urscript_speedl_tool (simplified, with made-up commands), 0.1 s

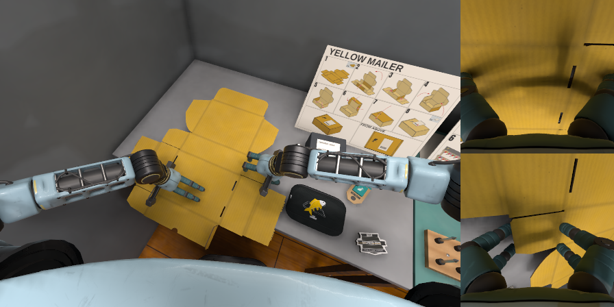R 93 635 314, -29 89 35, -86 -40 31, 64, tips 19 -40 123, 19 40 124, -19 40 124, -19 -40 124. L -186 672 278, 9 98 20, -91 1 41, 112, tips 18 96 112, 19 -95 112, -19 -95 112, -19 95 112. Base. Head 6 59. Camera 1467, 0 86 51, 100 0 0

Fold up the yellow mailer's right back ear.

right: speedl(in_tool([-0.022, 0.165, -0.043, -0.04, 0.12, 0.05]), a=5)
right: rq_move(109)
right: set_thumb([0.000, 0.000, 0.000])
right: set_index([0.000, 0.000, 0.000])
right: set_middle([0.000, 0.000, 0.000])
right: set_ring([0.000, 0.000, 0.000])
left: speedl(in_tool([0.006, 0.000, -0.001, 0.02, 0.46, -0.01]), a=5)
left: rq_move(0)
left: set_thumb([0.000, 0.000, 0.000])
left: set_index([0.000, 0.000, 0.000])
left: set_middle([0.000, 0.000, 0.000])
left: set_ring([0.000, -0.015, 0.016])
set_base([0.000, 0.000, 0.00])
set_head([0.00, 0.00])
